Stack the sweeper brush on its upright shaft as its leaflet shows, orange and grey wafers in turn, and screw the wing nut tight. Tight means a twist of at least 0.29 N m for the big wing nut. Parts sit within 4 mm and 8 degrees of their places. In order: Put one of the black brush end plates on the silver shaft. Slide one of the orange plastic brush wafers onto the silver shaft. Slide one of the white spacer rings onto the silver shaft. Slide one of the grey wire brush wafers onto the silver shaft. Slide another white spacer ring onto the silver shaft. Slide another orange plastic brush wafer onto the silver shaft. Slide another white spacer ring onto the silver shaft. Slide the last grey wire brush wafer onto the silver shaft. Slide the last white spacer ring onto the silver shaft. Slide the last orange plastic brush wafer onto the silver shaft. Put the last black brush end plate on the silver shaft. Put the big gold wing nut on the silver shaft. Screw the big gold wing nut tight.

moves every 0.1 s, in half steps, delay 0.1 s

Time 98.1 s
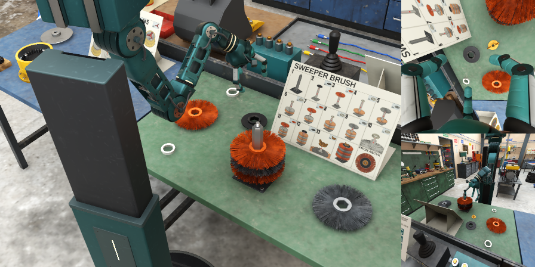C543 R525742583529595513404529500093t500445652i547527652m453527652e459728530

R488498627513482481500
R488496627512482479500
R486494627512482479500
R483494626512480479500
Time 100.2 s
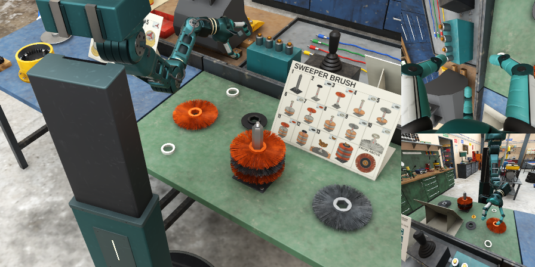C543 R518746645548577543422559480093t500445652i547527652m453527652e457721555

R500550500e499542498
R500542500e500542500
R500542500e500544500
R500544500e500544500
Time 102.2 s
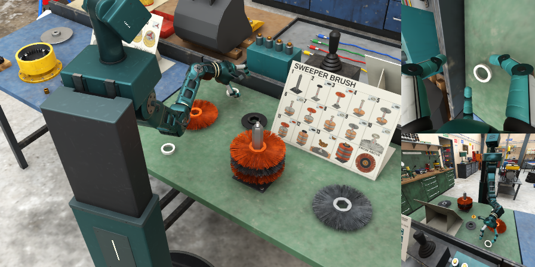C543 R518794645548577543422559480093t500445652i547527652m453527652e457768555

hold
hold
hold
hold
Rt500486500i485491500m489506500
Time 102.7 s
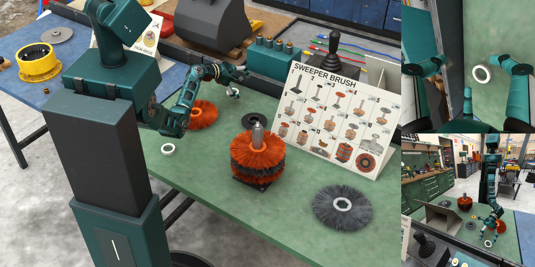C543 R518795645548577543422560480093t500445652i547527652m453527652e457771555

Rt500493502i491495504
Rt500494502i491495504
Rt500496502i491495503
Rt500493501i487492500
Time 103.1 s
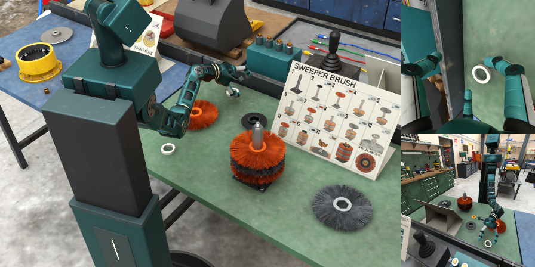C543 R518795645548577543422559480099t500437654i538522655m443533653e457771555

Rt500492500i485492499
Rt500491499i485491497
Rt500491499i486492497
Rt500492499i489494497
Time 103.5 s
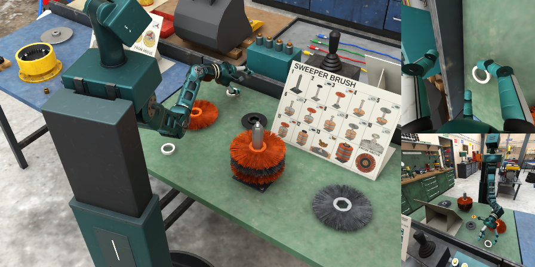C543 R518795645548577543422559480094t500427655i523513655m442533652e457771555

Rt500492499i494496499
Rt500492498
Rt500493498
R500502500
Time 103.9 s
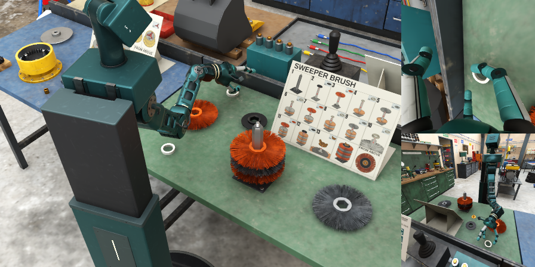C543 R518795645548577543422560480094t500416653i513507653m442533652e457771555

R500518500
R500534500
R500544500
R501542502
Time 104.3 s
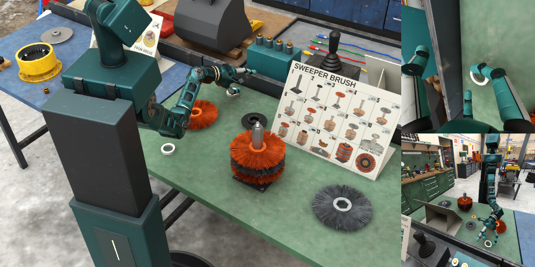C543 R518798645548577543422559480096t500412652i512507653m442533652e457771555

R500534500
R500522500
hold
R500502500
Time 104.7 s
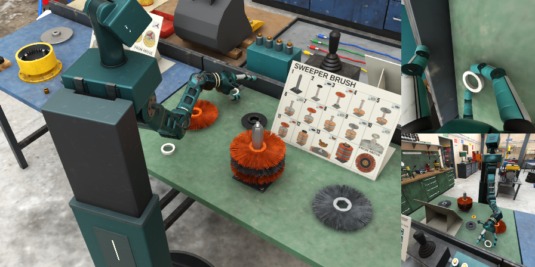C543 R518806645548577543422560480096t500412652i512507653m442533652e457771554

hold
hold
Rm517490500
hold
Rm515491500
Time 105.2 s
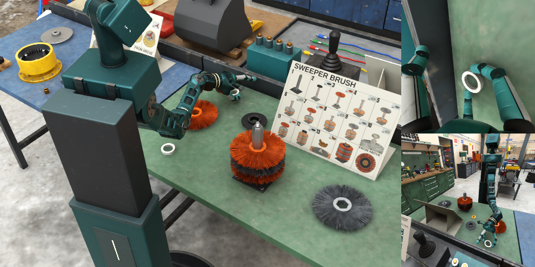C543 R518806645548577543422559480091t500412652i512507653m449530653e457771554

Ri499499499m517490499
Ri497498498m520489498
Ri495497497
Ri492495496
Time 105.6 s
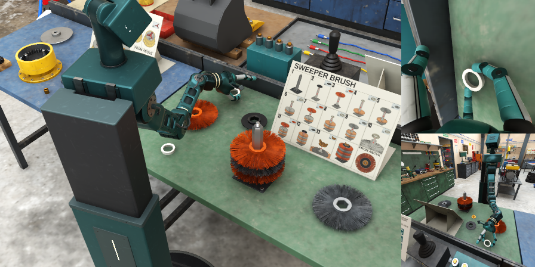C543 R518805646548577543422560481090t500412652i515509654m453527653e457771554

Ri489494494
Ri486492493
hold
hold
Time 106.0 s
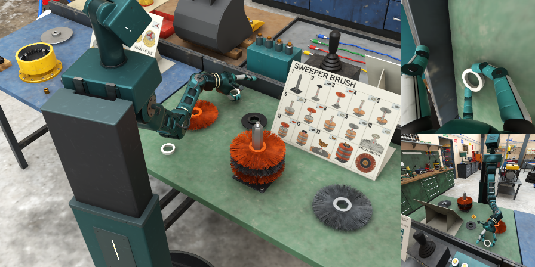C543 R518806645548577543422560480089t500412652i514508653m453527653e457771554

hold
R500490500
R500478500
R499460496499506498500
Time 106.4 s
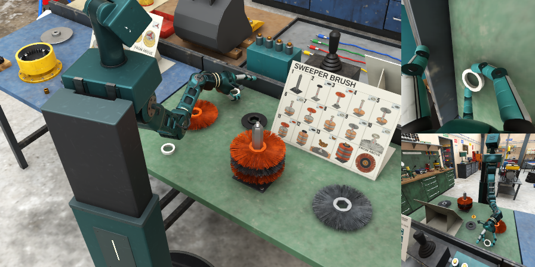C543 R518805645548577543422559480089t500412652i514508653m452528653e457771554

R501446489499514498500
R502436468497522499500
R504434444496530499500
R509432419496536499500
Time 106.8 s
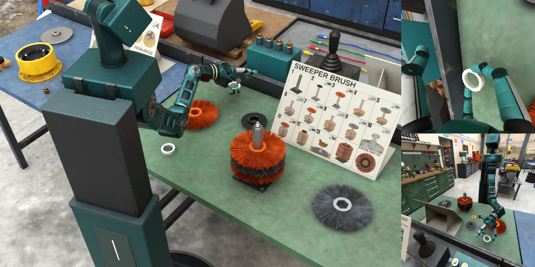C543 R519793640553577536421560489089t500412652i514508653m452528653e456771555

R513428401496540499500
R514430392497540499500
R513434390497538499500
R513436388498536501500
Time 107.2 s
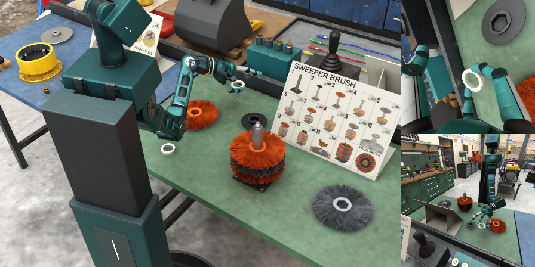C543 R521778619561577519421560510089t500412652i514508653m452528653e455773553

R512436386498536501500
R510438387498536501500
R508438385498536501500
R508438385498536501500
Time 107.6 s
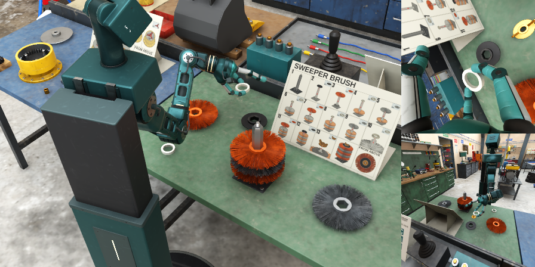C543 R523764595563577503426560530089t500412652i514508653m452528653e457774551

R507440384497536499500
R507440384497538499500
R506442382498538501500
R505444382500536500500
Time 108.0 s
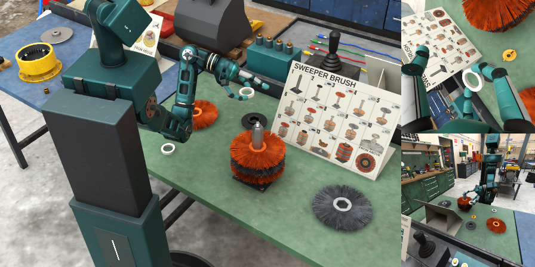C543 R524752570562577487436560548089t500412652i514508653m452528653e461772551

R504446380499536498500
R503450379497538499500
R503460379497538499500
R506476388497536499500
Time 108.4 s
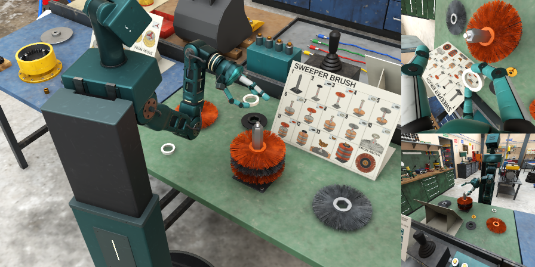C543 R525741544557577472450560563089t500412652i514508653m452528653e469769552

R510494404498532501500
R512508428498524501500
R511516452498516501500
R507512477500510500500
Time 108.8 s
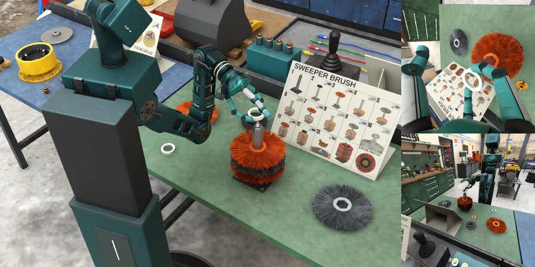C543 R526741525550577461463560571089t500412652i514508653m452528653e477769546

R502504493500504500500
hold
hold
hold
R502516499
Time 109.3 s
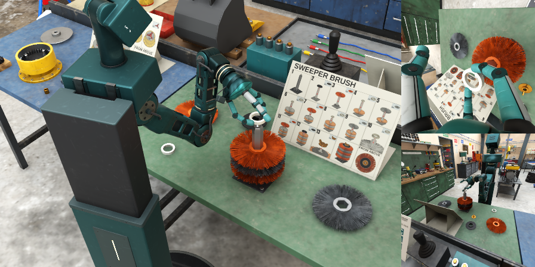C543 R527742523548577459465560572089t500412652i514508653m452528653e478770544

R502532499
R502536499501500502500
R500530500
R500526500
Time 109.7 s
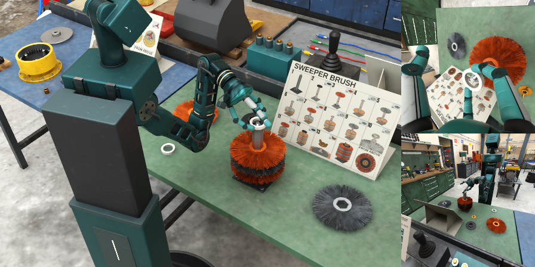C543 R527748523548578459465559572089t500412652i514508653m452528653e475773541

R500526500
R500534500
R499544498
R499556498
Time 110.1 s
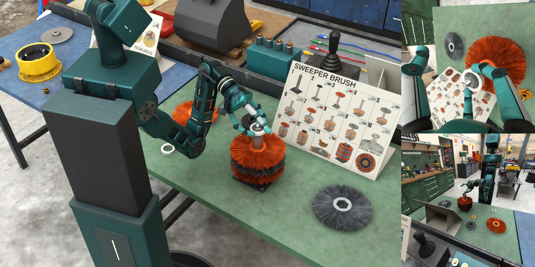C543 R527755523548578459465559572089t500412652i514508653m452528653e472777537

R500564500
R500558500
R500546500
R500532500
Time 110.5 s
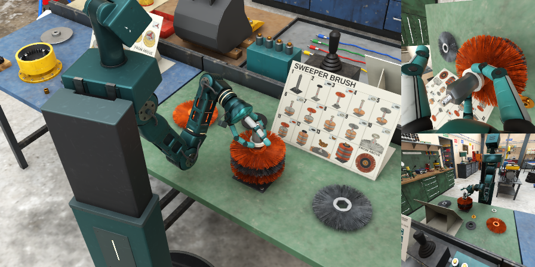C543 R527767523548578459465559572089t500412652i514508653m452528653e465783529

R500522500
R500510500
hold
hold
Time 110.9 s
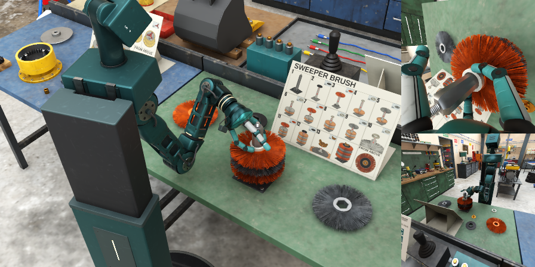C543 R527771523548578459465559572089t500412652i514508653m452528653e462784526

Ri506503500m490506500
Ri510506500m491505501
Ri509505499m489506500
Ri508505500m491505500
Ri501501500m493504500
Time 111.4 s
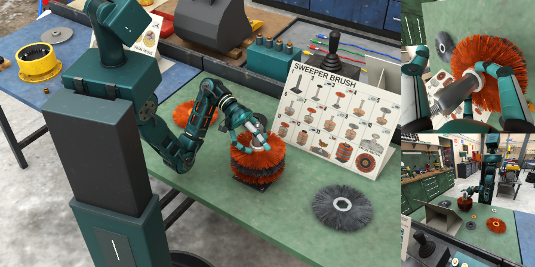C543 R527771523548578459465559572103t500412652i522512652m443533653e462784526

Ri498499500m494503500
Ri497498500m494503500
Rm494503500
Rm494503499
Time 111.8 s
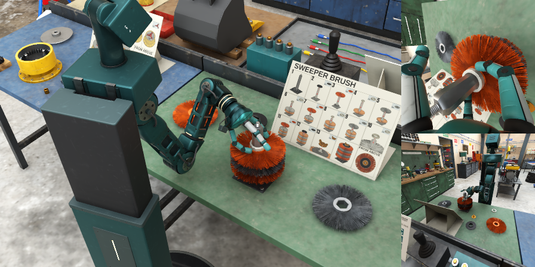C543 R527771523548578459465559572108t500412652i521512652m434538654e462784526

Rm494504499
Rt500501500
hold
R496498501t500509501i516509500m503498500
